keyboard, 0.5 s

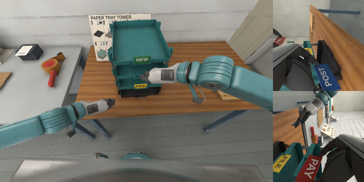R 65 341 304, -15 70 70, -99 -10 -11, 45, tips 15 6 125, 15 87 125, 6 44 68. L -157 482 261, 0 70 71, -99 11 -11, 44, tips 15 -7 124, 15 -88 125, 6 -44 69. Base. Camera 590, 0 83 56, 100 0 0

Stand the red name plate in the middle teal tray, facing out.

R> x15 L> x15 B -8 37 -0.4
